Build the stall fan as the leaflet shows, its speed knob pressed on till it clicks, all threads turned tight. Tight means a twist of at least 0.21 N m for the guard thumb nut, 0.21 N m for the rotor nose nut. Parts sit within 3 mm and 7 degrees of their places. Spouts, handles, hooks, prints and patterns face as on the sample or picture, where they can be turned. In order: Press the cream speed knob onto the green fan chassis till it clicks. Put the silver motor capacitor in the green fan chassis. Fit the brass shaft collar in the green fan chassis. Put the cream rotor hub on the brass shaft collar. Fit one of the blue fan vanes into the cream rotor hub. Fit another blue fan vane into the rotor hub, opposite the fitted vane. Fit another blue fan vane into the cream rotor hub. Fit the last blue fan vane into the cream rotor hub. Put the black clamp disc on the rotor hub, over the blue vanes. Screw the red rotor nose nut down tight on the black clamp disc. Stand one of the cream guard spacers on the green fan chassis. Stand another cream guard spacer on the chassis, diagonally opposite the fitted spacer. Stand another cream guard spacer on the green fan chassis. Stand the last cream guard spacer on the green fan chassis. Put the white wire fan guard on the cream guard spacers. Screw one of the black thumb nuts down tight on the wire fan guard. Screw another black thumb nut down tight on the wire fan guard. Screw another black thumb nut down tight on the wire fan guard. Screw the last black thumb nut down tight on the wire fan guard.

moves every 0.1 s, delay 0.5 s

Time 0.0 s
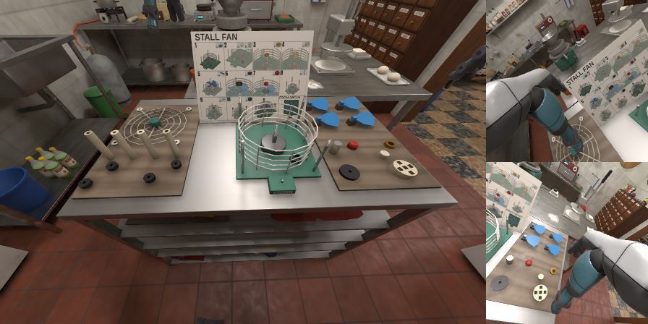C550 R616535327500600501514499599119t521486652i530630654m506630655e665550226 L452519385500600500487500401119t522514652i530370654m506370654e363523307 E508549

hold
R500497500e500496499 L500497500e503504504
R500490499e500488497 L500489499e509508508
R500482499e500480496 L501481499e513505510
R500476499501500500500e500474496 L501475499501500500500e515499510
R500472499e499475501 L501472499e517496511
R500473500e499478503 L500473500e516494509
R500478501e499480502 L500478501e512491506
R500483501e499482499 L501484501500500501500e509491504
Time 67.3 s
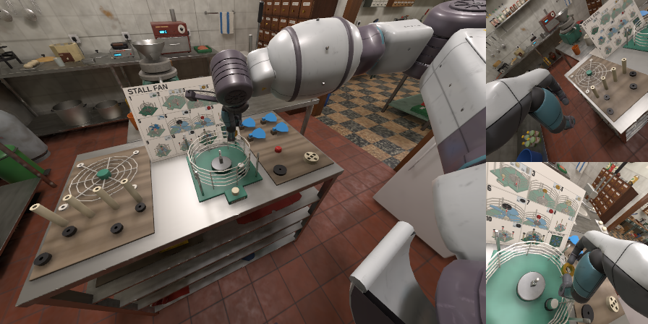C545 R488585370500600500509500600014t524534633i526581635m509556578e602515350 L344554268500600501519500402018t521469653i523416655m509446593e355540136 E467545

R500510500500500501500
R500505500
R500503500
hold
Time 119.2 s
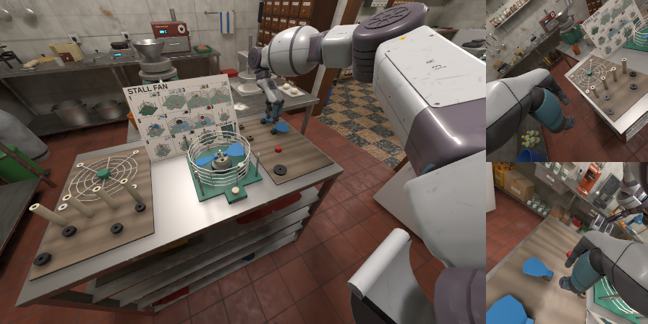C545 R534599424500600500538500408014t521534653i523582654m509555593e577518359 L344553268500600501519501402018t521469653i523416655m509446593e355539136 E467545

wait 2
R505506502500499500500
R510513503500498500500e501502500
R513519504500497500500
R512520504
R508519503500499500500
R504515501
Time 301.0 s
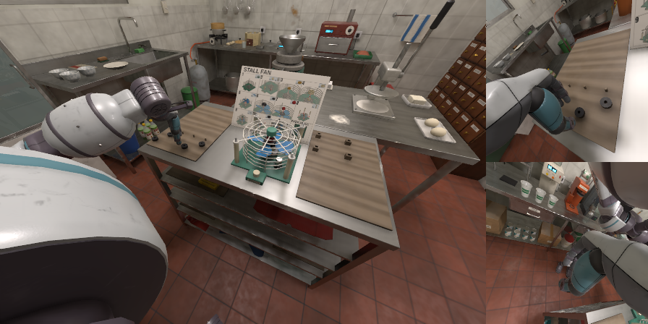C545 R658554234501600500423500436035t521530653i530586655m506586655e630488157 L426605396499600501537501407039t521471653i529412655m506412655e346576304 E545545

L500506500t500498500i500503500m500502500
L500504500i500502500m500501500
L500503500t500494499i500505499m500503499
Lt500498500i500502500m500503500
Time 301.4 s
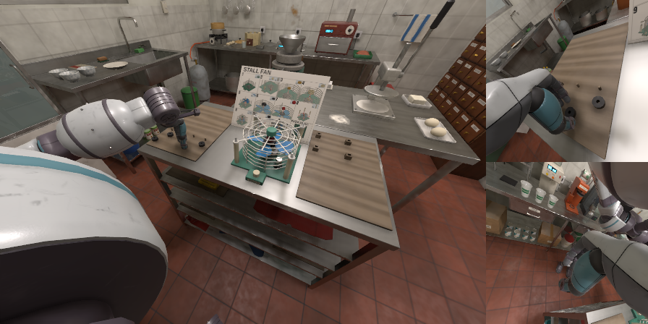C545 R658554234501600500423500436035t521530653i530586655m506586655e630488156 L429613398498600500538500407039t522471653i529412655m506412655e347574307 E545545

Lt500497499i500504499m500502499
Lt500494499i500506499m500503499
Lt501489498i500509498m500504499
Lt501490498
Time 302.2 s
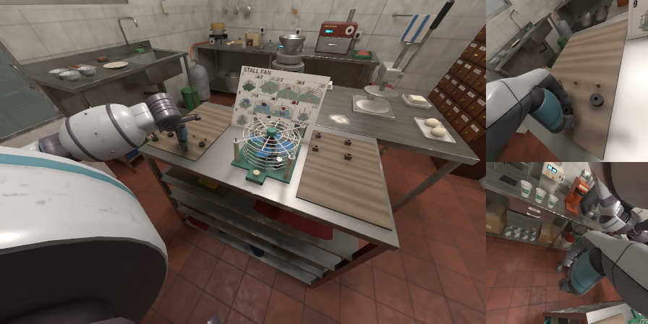C545 R658554234501600500423500436035t521530653i530586655m506586655e630488157 L429616398499600500538501407028t522466652i529419654m506417654e347574307 E545545

Lt500495499i500504499m500501500
hold
L501499500t501494499i500504499
L501491500500498500500
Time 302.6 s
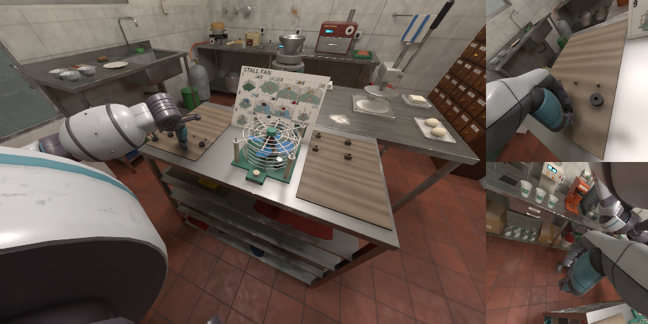C545 R658554234501600500423500436035t521530653i530586655m506586655e630488157 L429616398499600500538501407021t522462652i530421653m506420653e347574307 E545545

L504483501500495500500
L516481505500491500500
L530482509500486500500t501493499i499506499m500503500
L539483512500483500500e527457560
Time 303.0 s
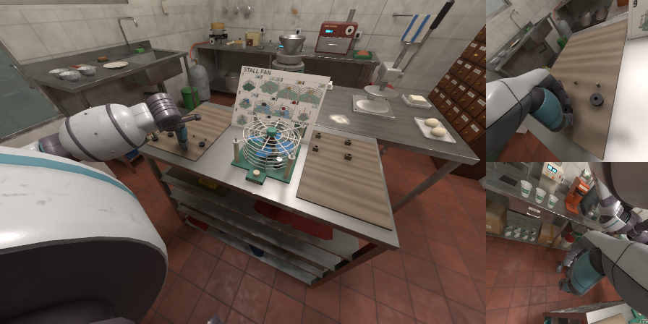C545 R658554234501600500423500436035t521530653i530586655m506586655e630488157 L429616398499600500538501407021t521462652i530422654m506420653e347574306 E545545

L542483513500483500500t501491497i500507498e534443563
L540484512499484501500t502489497i500508498m500503499e535440557
L536484511500485501500
L534484510500485500500t501489497i500509498m500504499
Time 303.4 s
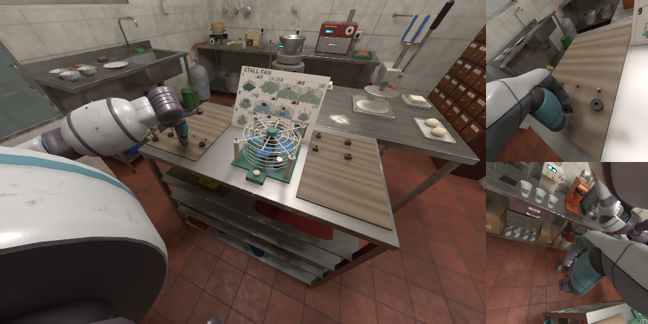C545 R658554234501600500423500436035t521530653i530586655m506586655e630488157 L432611398499600500544500410021t521462652i530421654m506420653e349572312 E545545

L533485510500485500500
L534486511500486500500e548434531
L537485511499485500500e555439528
L541483512499483500500e561449526
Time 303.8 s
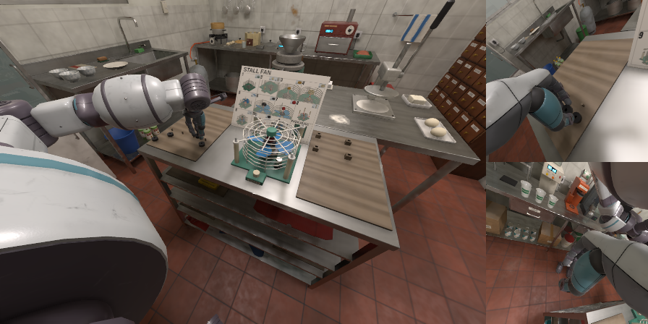C545 R658554234501600500423500436035t521530653i530586655m506586655e630488156 L450604403500600500564500423020t522462652i530422654m506420654e362551337 E545545

L544483513500482500500
L545482513500482500500
L545482513500482500500
L545482513500482500500e565468509
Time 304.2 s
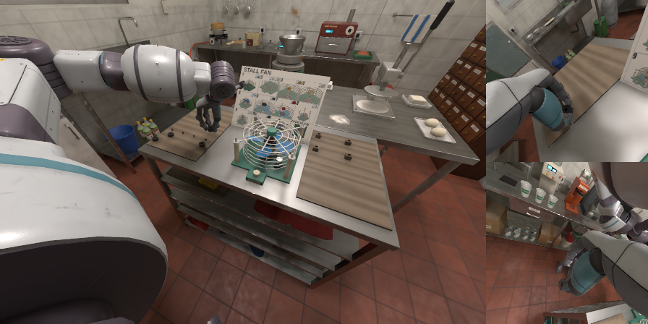C545 R658554234501600500423500436035t521530653i530586655m506586655e630488157 L465599408500600501579501439020t522462652i530422654m505421654e381524353 E545545

L543482513500482500500e571462503
L543480513500482500500e567469500
L541482512500483500500
L536486511500485500500
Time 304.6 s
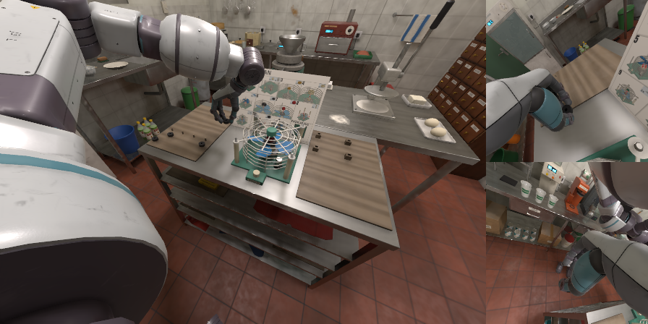C545 R658554234501600500423500436035t521530653i530586655m506586655e630488157 L483592413500600500592501461020t522462652i530422654m505421654e407505362 E545545

L526493508500489500500
L516498505500492499500
L507502502501495499500
L502503501501497500500t501490498i499508498
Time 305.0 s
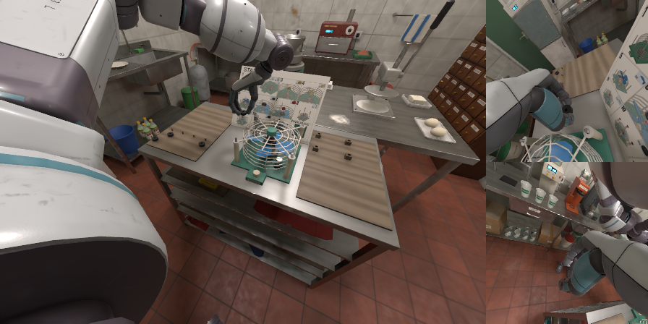C545 R658554234501600500423500436035t521530653i530586655m506586655e630488157 L502584418499600499599501487020t522462652i530422654m505421654e436491365 E545545

L500504500500498500500t501493498i499506498m501502499
L500504500
L500503501500499500500t501492498
hold
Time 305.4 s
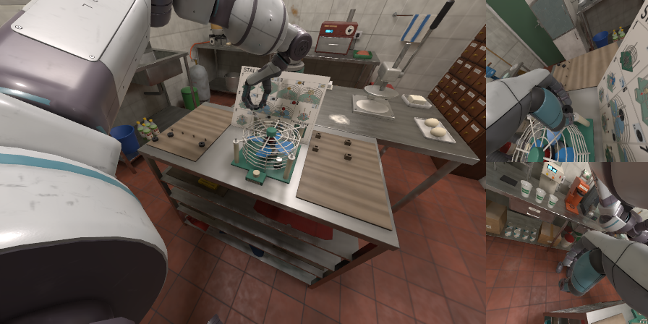C545 R658554234501600500423500436035t521530653i530586655m506586655e630488156 L514581421499600499600501505020t522462652i530422654m505421654e452491365 E545545

L500500500
hold
hold
hold
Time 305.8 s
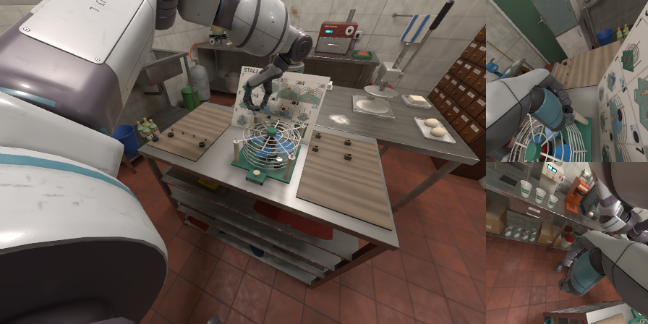C545 R658554234501600500423500436035t521530653i530586655m506586655e630488157 L515583422500600499600501509020t522463652i530423654m506421654e453492366 E545545

hold
L500502500500501500500
L499505499
L499506499500501500500
L499506499500501500500
L499506500
L500506500
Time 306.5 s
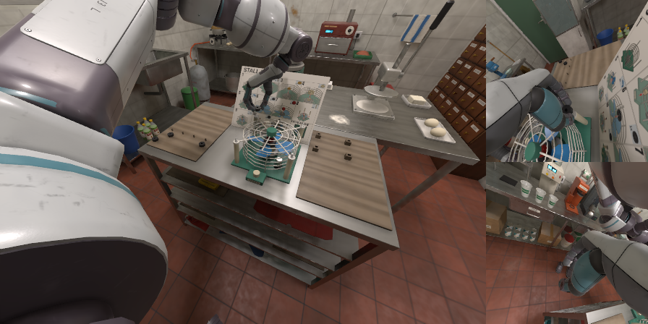C545 R658554234501600500423500436035t521530653i530586655m506586655e630488157 L515583422499600499600501509020t522463652i530423654m506421654e454493366 E545545

L500504500
L501502500
hold
hold
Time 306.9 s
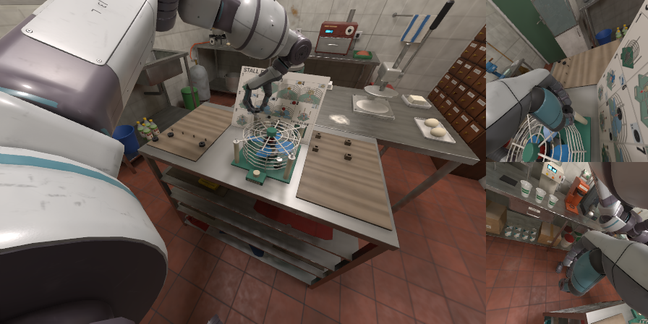C545 R658554234501600500423500436035t521530653i530586655m506586655e630488157 L514585422499600499600501508020t522463652i530423654m506421654e453493366 E545545

L500500500
hold
hold
L500502500
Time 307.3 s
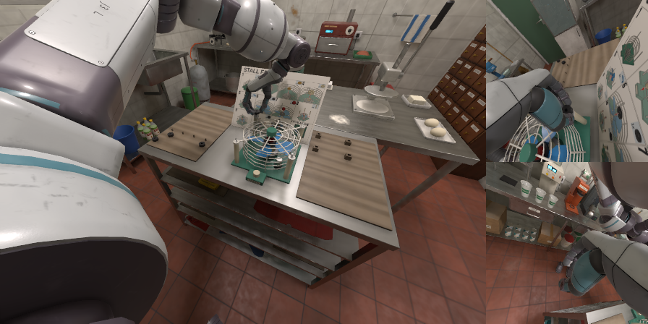C545 R658554234501600500423500436035t521530653i530586655m506586655e630488157 L514587422499600499600501508020t522462652i530422654m506421654e454494366 E545545

L500504500
L500505500
L501503500
hold
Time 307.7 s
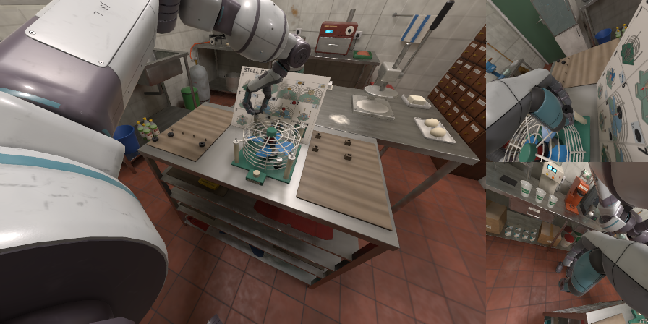C545 R658554234501600500423500436035t521530653i530586655m506586655e630488157 L514587422499600499600501507020t522462652i530422654m506421654e454494366 E545545

Lt502491498i499507498m500503499
Lt502489498i499508498m500504499
Lt502491498i500507498m500503499
L500501500500502500500t502488497i500510498m500504499
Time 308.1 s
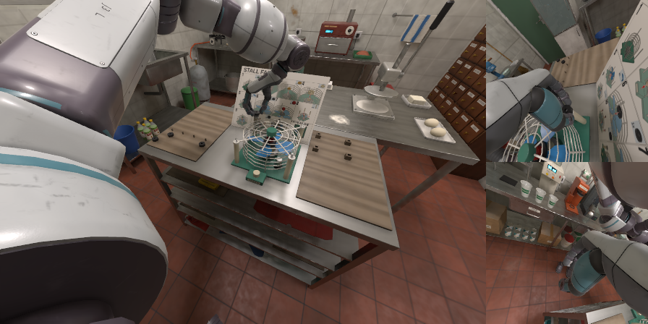C545 R658554234501600500423500436035t521530653i530586655m506586655e630488157 L514589421499600499600501507020t522462652i530422654m506421654e454494367 E545545

L501501500500512500500t502486496i500512497m500506498
L501501500500523500500t502484495i499512496
L501501499500534500500
L501500499500542499500t502485496m501506498
L501500499500546499500e460495496
L501500499500546499500
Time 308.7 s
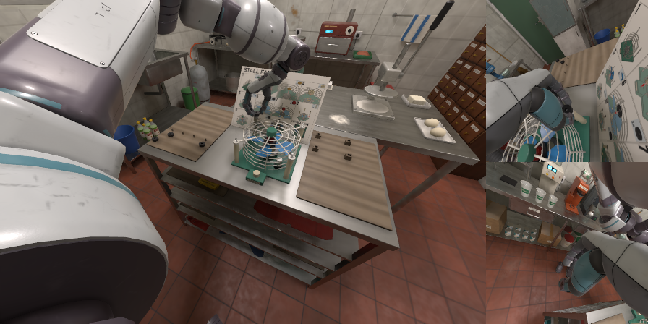C545 R658554234501600500423500436035t521530653i530586655m506586655e630488157 L514589421499600499600501504020t522461653i530422655m506421654e454494367 E545545

L500500499500546499500
L500500499500546499500
L500500498501546499500
L500500498501546499500
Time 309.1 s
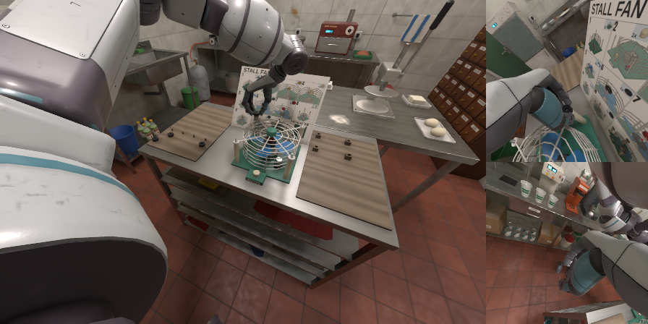C545 R658554234501600500423500436035t521530653i530586655m506586655e630488157 L515588421499600499589500454019t523461653i529422654m506421654e446491365 E545545

L500500499500546499500
L500500499499545499500t500484495
L499500499499542499500
L499500499500540498500e465521491
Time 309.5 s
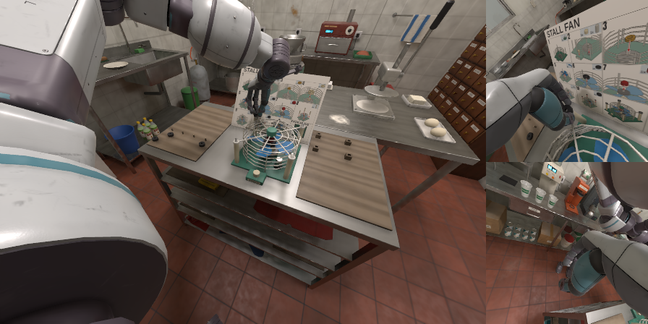C545 R658554234501600500423500436035t521530653i530586655m506586655e630488157 L515588421499600499540500408019t523462653i529422654m506422654e426491363 E545545

L499500499500537498500
L499500499499534499500
L499500500499532500500
L499500500500531499500
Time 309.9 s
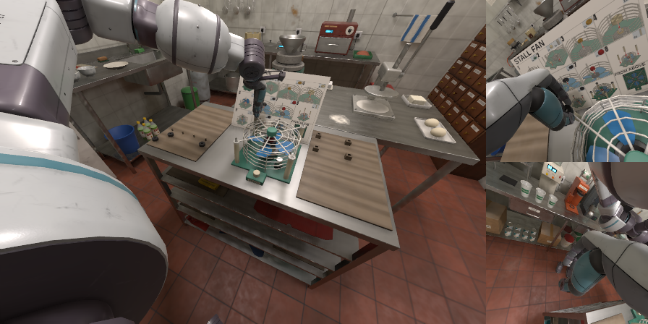C545 R658554234501600500423500436035t521530653i530586655m506586655e630488156 L515588420499600500474500403019t523461653i529422654m506421654e405499360 E545545

L500500500500530499500e496519503
L500500500500530499500e500524506
L500500500500531500500
L500500500500532500500
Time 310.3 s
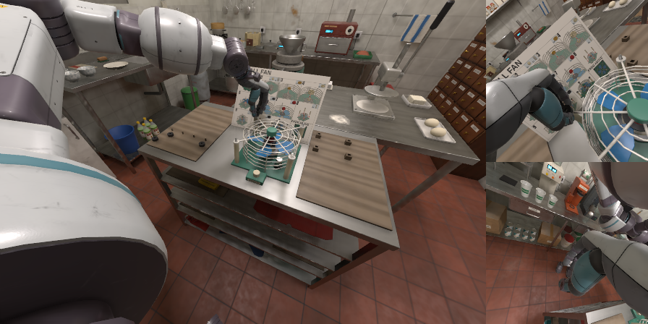C545 R658554234501600500423500436035t521530653i530586655m506586655e630488156 L515588420499600500429499430019t522461653i529423654m506421654e394506357 E545545

L500500500499533500500
L500500501499536500500
L500500501500540501500
L500500501500543501500
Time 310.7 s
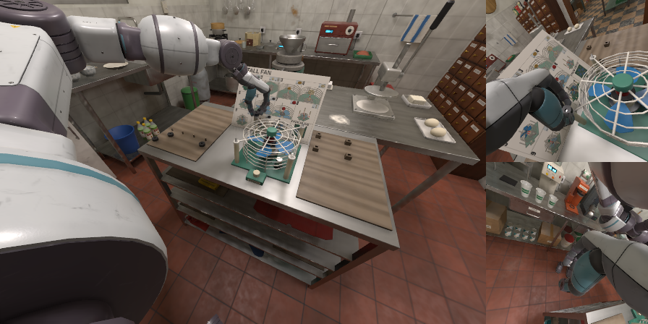C545 R658554234501600500423500436035t521530653i530586655m506586655e630488156 L514588420500600500405500467019t522462653i529423654m506422654e392514358 E545545

L500500501500545501500t499484495i500511497m500504498
L500500501499546501500t499493498i500505499m500502499
L500500502499547501500t499500500i499500500m501500500
L501500501500543502500t500501500i499500500m501500500
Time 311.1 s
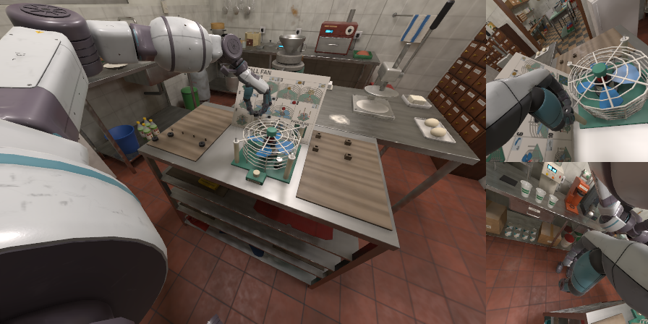C545 R658554234501600500423500436035t521530653i530586655m506586655e630488157 L513588420500600500402500517019t523462653i529423654m506422654e398516362 E545545

L501500501500535502500t500501500i500500499m500499500
L501500501500523502500t499501500i500500499
Lt499501500i500499500m500498500
L499500500500496502500t498504500i500496500m500495500
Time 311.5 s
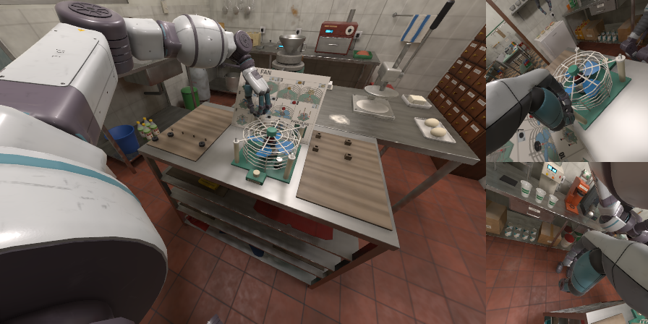C545 R658554234501600500423500436035t521530653i530586655m506586655e630488156 L512588420501600499432501574020t523462653i530422655m506421654e416516368 E545545

L499500499500483502500t497505500i500495500m500495500
L499500499500470502500t497505500i501495500
L498500499500461501500t499502500i501498500
L499500498500456500500
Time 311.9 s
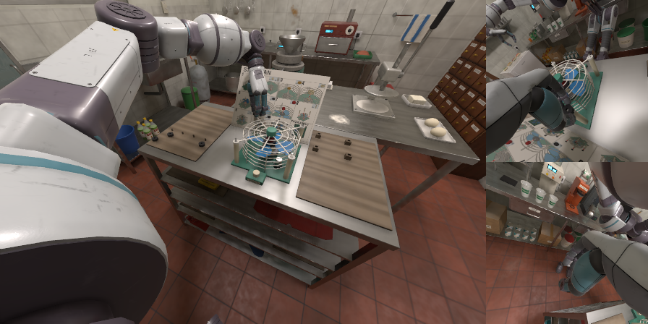C545 R658554234501600500423500436035t521530653i530586655m506586655e630488156 L513588421502600499470502595024t524465653i529420654m506420654e432516372 E545545

L499500498500455499500
L500499498501455499500
L500499499501456499500
L501499499500458499500e463504485
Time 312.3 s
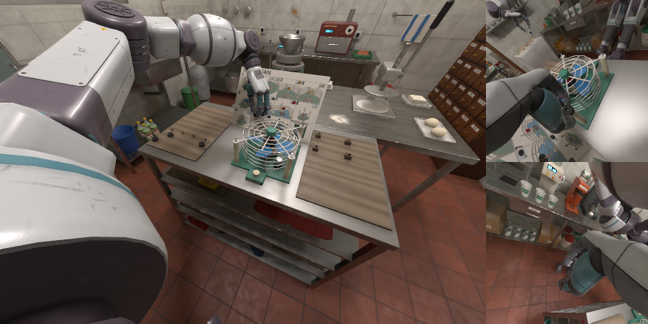C545 R658554234501600500423500436035t521530653i530586655m506586655e630488156 L513588421499600499442500582035t521470653i530414654m506415654e427516371 E545545

L501500499500462499500
L500500499501465499500
L500500499501467499500
L501500499501469500500
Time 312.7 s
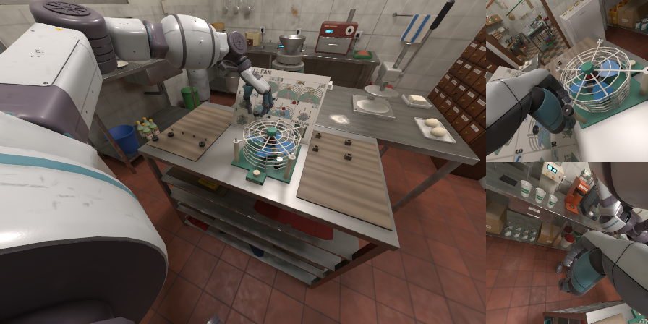C545 R658554234501600500423500436035t521530653i530586655m506586655e630488156 L513588420498600500405499530035t522470653i530414654m506415654e407516365 E545545

L501500500501469500500e494493495
L501500500501469500500
L500500500501469500500e503494500
L501499501501468500500e507493502
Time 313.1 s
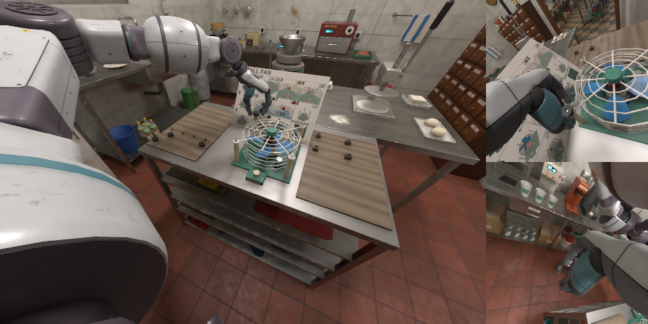C545 R658554234501600500423500436035t521530653i530586655m506586655e630488156 L514588420499600499403499476035t522470653i530414654m506415654e394516359 E545545

L501500501500466501500
L501501500500463501500
L501500500501460501500e528480508
L500500501501457501500
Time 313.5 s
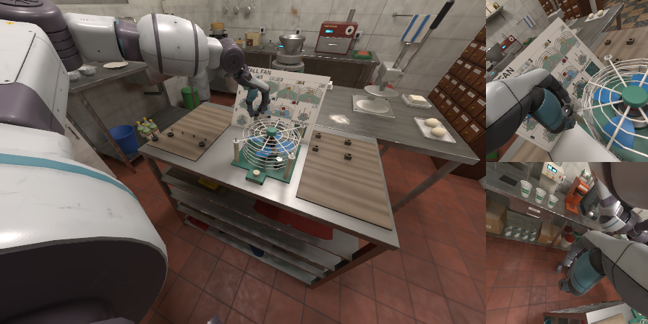C545 R658554234501600500423500436035t521530653i530586655m506586655e630488157 L514588420500600499424499435035t522470653i530414654m506415654e391512357 E545545

L500500502501455502500
L501499502501455502500
L501499501501455502500
L501499501500454502500
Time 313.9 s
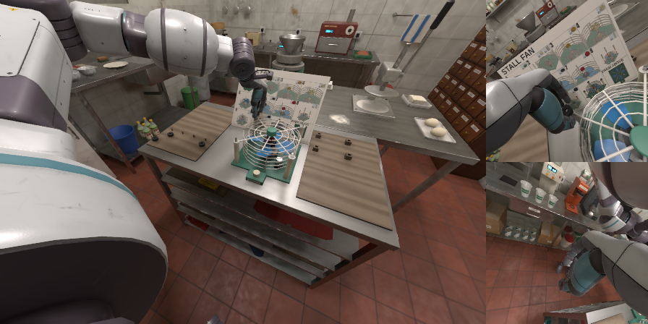C545 R658554234501600500423500436035t521530653i530586655m506586655e630488156 L515588420501600499465499406035t522470653i530414654m506415654e397507359 E545545

L500500501500454502500
L500500501500454502500
L500500501500454502500e546501506
L500499501499455502500
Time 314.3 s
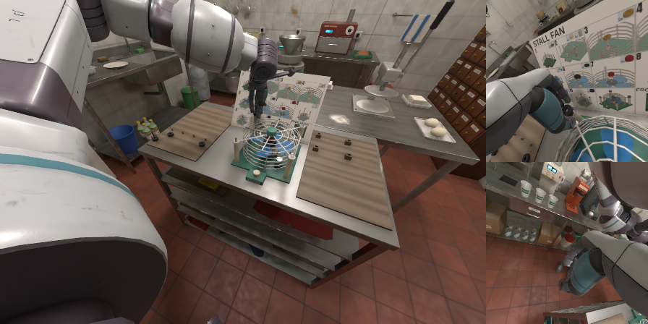C545 R658554234501600500423500436035t521530653i530586655m506586655e630488157 L515588421502600500529499404035t522470653i530414654m506415654e414498362 E545545

L499500501499455502500
L499500500500455501500t500499500i500499500
L500500500500459501500t500496500i500503500m500503500
L500499500499466501500t500495500i500504500m500504500e517513504
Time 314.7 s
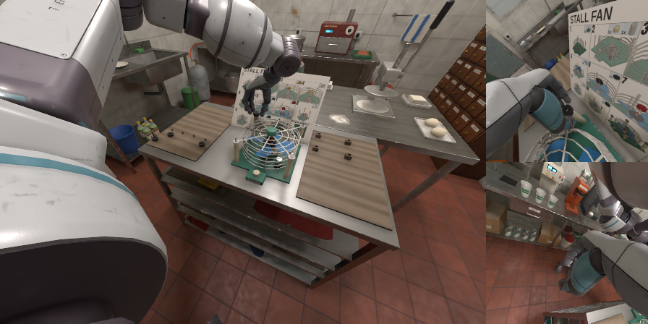C545 R658554234501600500423500436035t521530653i530586655m506586655e630488157 L515588421501600500582499443035t522470653i530414654m506415654e434493365 E545545

L500499500499478501500t500495500m500504500
Lt500496500i500504500m500504500
Lt500496500i500504500m500504500
Lt500501500i500504500m500504500
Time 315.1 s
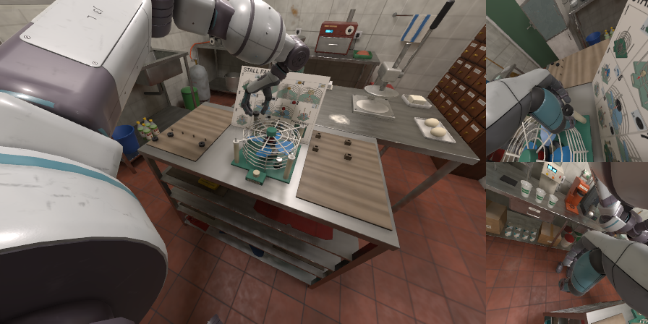C545 R658554234501600500423500436035t521530653i530586655m506586655e630488156 L514588421501600500600499504034t522469653i530414654m506415654e449496367 E545545

Lt500499500i500501500m499500500
L500500500500506500500t500492498i499504499m500501499
L501500500500517500500t501484496i499508498m500503499
L500500499500529500500t501482495i500510497m500505498
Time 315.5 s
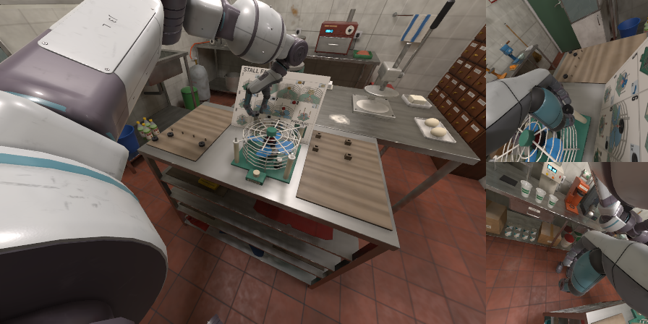C545 R658554234501600500423500436035t521530653i530586655m506586655e630488156 L514588421500600499595500530024t522464653i530419655m506420654e454500368 E545545

L500500499500539500500t501484495i500511496
L500500499500544500500t501483495i500512496m500506498
L500500498501545500500e465493496
L499500499501545499500
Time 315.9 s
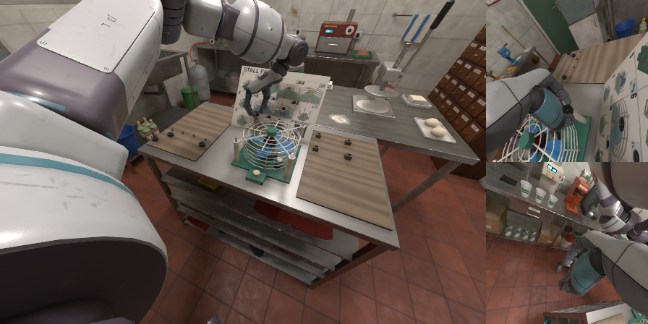C545 R658554234501600500423500436035t521530653i530586655m506586655e630488156 L514588421500600499597500524022t522463653i530420655m506421654e454499368 E545545

L499500499500545499500
L499499499500545500500
L499500499500546499500
L499500499500546499500
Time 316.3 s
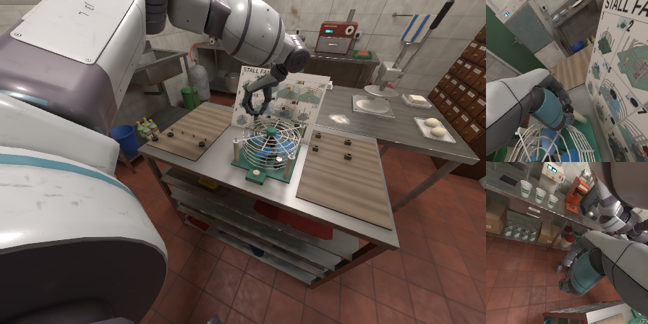C545 R658554234500600500423500436035t521530653i530586655m506586655e630488157 L515588421499600499595500468020t522462653i530421654m505422654e446495367 E545545

L498500499500545499500
L498500500500545498500
L498500500500545498500
L499500500500544498500
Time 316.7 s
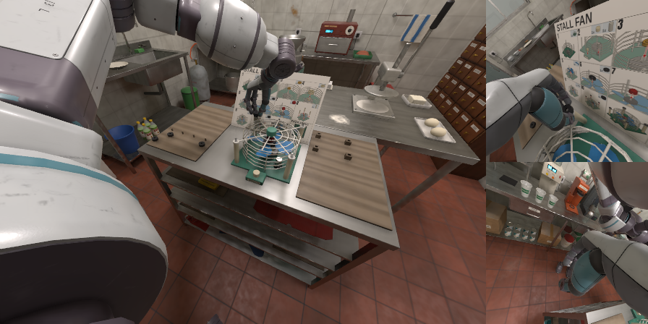C545 R658554234500600500423500436035t521530653i530586655m506586655e630488157 L515588421499600499555500416020t522462653i530421654m505422654e429494365 E545545

L499500500500541499500
L499500501500537499500
L499500501499534498500
L499500501499532498500t499483495
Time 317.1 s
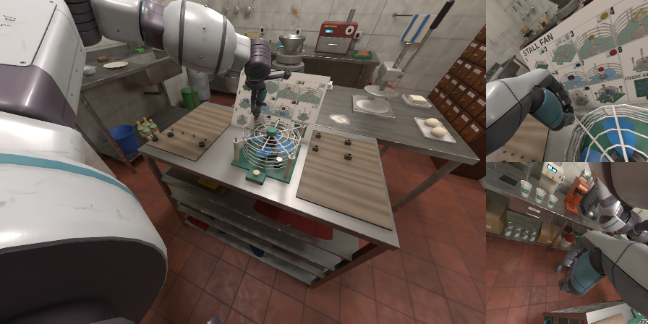C545 R658554234500600500423500436035t521530653i530586655m506586655e630488156 L514588420499600500492500400020t522462653i530421654m505422654e408500361 E545545

L499500501499531499500
L499500501499531499500
L500500501499530499500
L500500502499530499500e507510506
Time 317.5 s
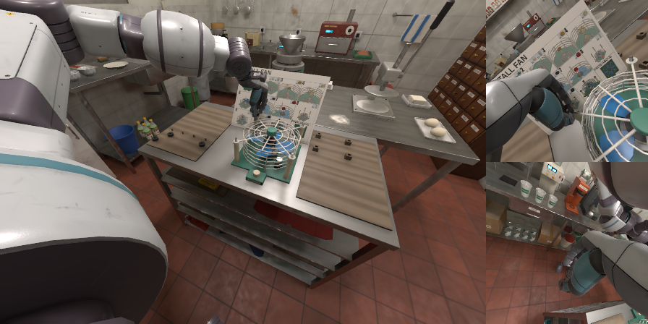C545 R658554234501600500423500436035t521530653i530586655m506586655e630488156 L514588420498600501438499421020t522462653i530421654m505423654e394509358 E545545

L500500502499532499500
L500500502499533499500
L501500502499536500500
L501500502499540500500
